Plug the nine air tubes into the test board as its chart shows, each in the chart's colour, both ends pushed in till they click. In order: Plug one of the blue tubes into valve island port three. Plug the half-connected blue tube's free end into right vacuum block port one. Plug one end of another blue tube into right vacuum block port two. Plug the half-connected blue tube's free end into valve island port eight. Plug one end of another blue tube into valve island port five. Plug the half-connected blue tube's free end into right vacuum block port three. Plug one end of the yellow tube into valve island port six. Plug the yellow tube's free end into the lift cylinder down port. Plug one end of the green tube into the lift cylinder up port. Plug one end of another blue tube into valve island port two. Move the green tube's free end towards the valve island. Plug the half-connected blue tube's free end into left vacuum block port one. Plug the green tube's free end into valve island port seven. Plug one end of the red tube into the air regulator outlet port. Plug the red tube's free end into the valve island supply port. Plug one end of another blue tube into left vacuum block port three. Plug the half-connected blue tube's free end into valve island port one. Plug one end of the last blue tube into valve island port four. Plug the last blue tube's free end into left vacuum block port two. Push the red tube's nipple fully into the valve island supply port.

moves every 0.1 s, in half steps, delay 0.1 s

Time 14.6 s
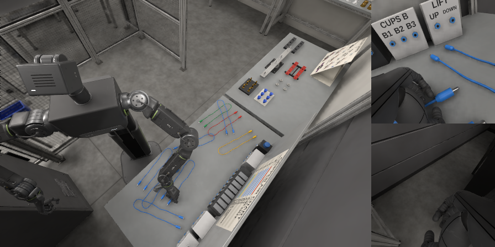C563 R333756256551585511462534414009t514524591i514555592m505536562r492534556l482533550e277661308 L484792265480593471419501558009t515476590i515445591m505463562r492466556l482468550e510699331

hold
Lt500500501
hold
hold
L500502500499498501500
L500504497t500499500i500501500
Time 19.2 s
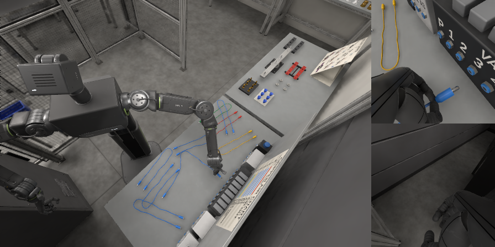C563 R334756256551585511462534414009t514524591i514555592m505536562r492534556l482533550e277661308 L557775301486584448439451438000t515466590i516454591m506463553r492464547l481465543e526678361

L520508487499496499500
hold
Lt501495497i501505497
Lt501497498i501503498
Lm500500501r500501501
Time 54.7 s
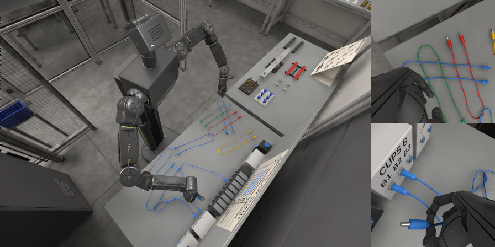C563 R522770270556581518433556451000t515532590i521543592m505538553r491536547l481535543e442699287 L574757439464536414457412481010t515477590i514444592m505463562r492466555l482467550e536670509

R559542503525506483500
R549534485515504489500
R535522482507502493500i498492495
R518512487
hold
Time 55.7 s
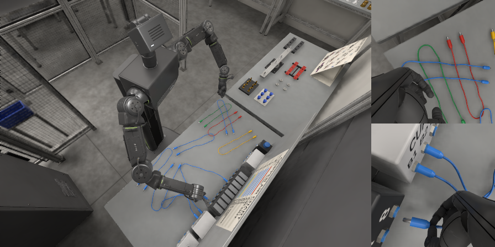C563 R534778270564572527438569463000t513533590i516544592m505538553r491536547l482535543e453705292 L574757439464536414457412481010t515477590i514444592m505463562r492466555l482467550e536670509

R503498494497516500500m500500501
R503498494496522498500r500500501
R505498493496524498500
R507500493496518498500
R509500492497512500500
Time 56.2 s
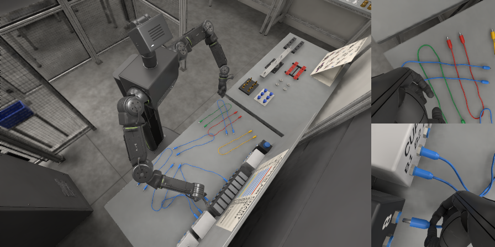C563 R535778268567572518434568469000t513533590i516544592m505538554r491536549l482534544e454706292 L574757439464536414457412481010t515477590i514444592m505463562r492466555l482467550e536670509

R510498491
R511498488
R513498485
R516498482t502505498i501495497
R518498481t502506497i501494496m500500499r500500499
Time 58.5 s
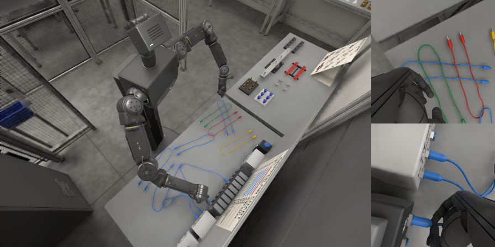C563 R539777265567573514432568471000t512536589i516546591m505537554r492536548l482535543e460706294 L573757440464536414457412481010t515477590i514444592m505463562r492466555l482467550e536671509

R481486506t502487502i498510500l500499503
R468478510500496500500t500493501i498508501r500499503l500500501
R460468512499490501500t500498500i499502500r500500502l500500501e454480476
R458462513496480504500i500499500l500500501
R458458522491466508500
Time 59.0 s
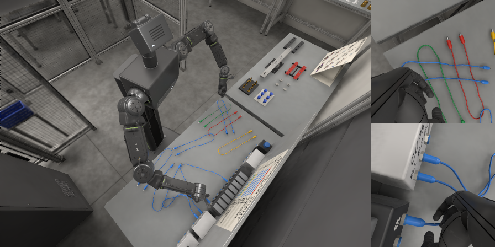C563 R536774267567573515433568469011t514523591i514557592m505536562r492533555l482533547e454705291 L574757439464536414457412481010t515477590i514444592m505463562r492466555l482467550e536670509

R460458531485450511500l501500501
R458460540481438512500l501500501
R452464549478430512500
R449470554477426510500l500500501
R445478558475424509500
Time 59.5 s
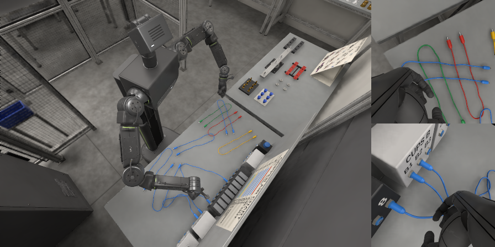C563 R527766273555579527444559442010t514523591i514556591m505536562r492534555l482533549e444699287 L574757439464536414457412481010t515477590i514444592m505463562r492466555l482467550e536670509

R445484561474424504500
R446490562474424502500
R444496564475424499500
R444502564476426497500
R444508564475426496500
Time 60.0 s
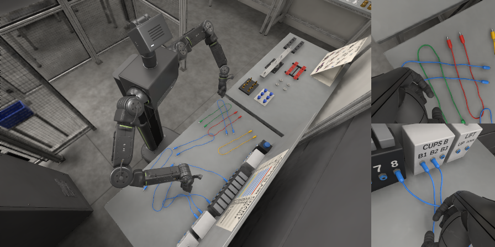C563 R516764286535587535482543411010t514523591i514556591m505536562r492534555l482533550e432693284 L574757439464536414457412481010t515477590i514444592m505463562r492466555l482467550e536670509

R444512564475426493500
R444518564476424489500
R446524562478424485500e456474502
R449532560480424483500
R451538556481426482500
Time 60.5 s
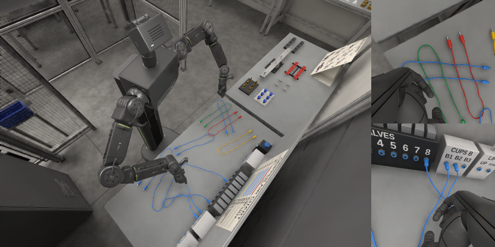C563 R504767298521592533533525409010t514523591i514556591m505536562r492534555l482533550e422688285 L574757439464536414457412481010t515477590i514444592m505463562r492466555l482467550e536670509

R456548550483426481500
R461556543486426478500
R467564535487428477500
R472564526490434480500
R479548516494452487500
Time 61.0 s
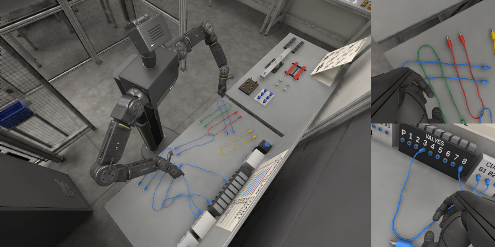C563 R496777308517594531577507437010t514523591i514556591m505536562r492534555l482533550e416688286 L574757439464536414457412481010t515477590i514444592m505463562r492466555l482467550e536671509

hold
hold
R499502501500498497500
hold
hold
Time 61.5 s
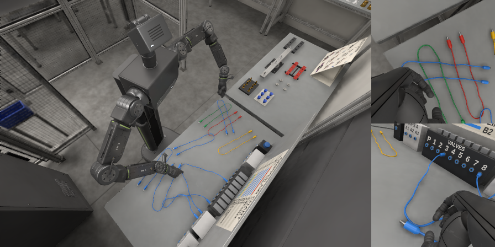C563 R494783310516593532589500455010t514523591i514556591m505536562r492534555l482533550e415691288 L574757439464536414457412481010t515477590i514444592m505463562r492466555l482467550e536671509

hold
hold
R500516506500502500500t500501500
R504530510500504500500t500503499i500497499r500500499
R504540513t500502500i500498500r500499500
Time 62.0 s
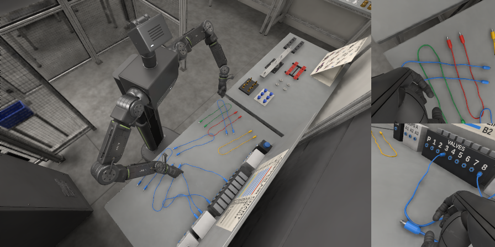C563 R494784311517593532589500454009t514524591i514556591m505536562r492534555l482533550e415691288 L574757439464536414457412481010t515477590i514444592m505463562r492466555l482467550e536671509

R502538511t500501500i500499500r500499500
R500534508499502501500t501504499i501496499m500500499r500500499l500500499
R500528503t500499500i500500501m500500501r500501500l500500501
R499520501t500502499i500497499m500501500r500501500l501500500
Rt500499501i500500501m500501501r500500501l500500501
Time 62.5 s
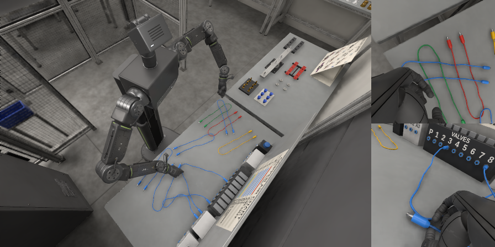C563 R495791312517593531588500452005t514527590i515552591m505536562r492534555l482533550e416698291 L574757439464536414457412481010t515477590i514444592m505463562r492466555l482467550e536671509

Rt500501499i500498500
Rt501504498i501496499m500500498r500500498l500500498
Rt501505498i501495499
Rt501506498i501494498m500500497r500500497
Rt500499502i499503502m500500502r500500502l500500502
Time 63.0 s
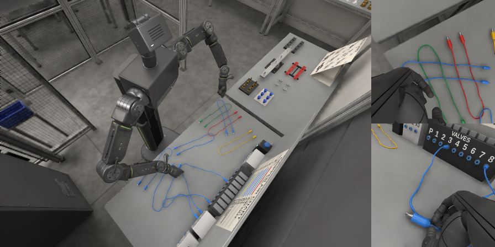C563 R495792312517594531588500452000t515531588i516549589m506537560r492534554l482533548e417699291 L574757439464536414457412481010t515477590i514444592m505463562r492466555l482467550e536671509

Rt499501503
Rt499498501i499501502m500500502r500500502l500500501
Rt500503498i500497500m500500498r500500498l500500498
Rt501506496i501493498
R497504500t501506497m500500497r500500497l501500498
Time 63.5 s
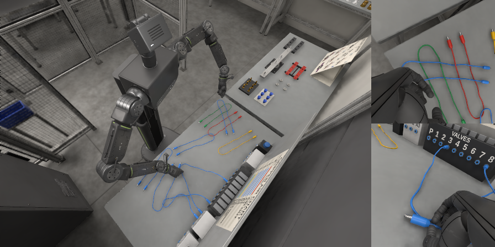C563 R495792312517594531588500452000t515532589i516548589m506537561r492534554l482533549e417699291 L574757440464536414457412481010t515477590i514444592m505463562r492466555l482467550e536671509

Rm500500497r500500498l501501498
Rr500500498
R496496501m500500497r500500498l500500498
R496482501t500505498i500495499r500500498l500500498e503482489
R496460501i501494499m500500497r500500498
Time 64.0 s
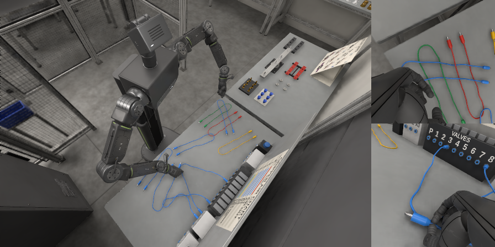C563 R495791312517594531588500452000t515533589i516547589m506537557r492534551l482534546e417699291 L574757439464536414457412481010t515477590i514444592m505463562r492466555l482467550e536671509

R499434501r500500498l500500498
R497416500t500507497i501494498m500500498r500501498
R499406501m500501498l500501499
R499420501i501494497l500501499
R499448501i501493497r499501499
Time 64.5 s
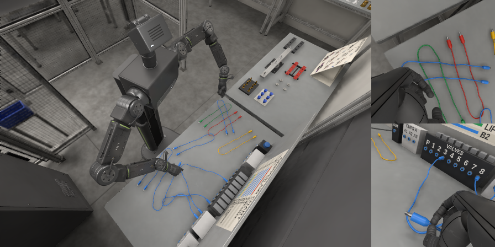C563 R495777312517594531588500452000t515533590i516546590m506537553r492534548l482534543e415689287 L574757439464536414457412481010t515477590i514444592m505463562r492466555l482467550e536671509

hold
R497492500
Rt501508496r500501499
hold
R500496500503504500500
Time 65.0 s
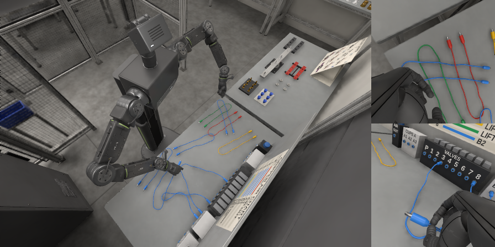C563 R495773312517594531588500452000t515533590i516545591m506538553r491535547l482535543e414685286 L574757439464536414457412481010t515477590i514444592m505463562r492466555l482467550e536671509

R512482495505520506500
R527466491511540512500
R542458487515556519500
R555462483519566521500
R565472479522570521500
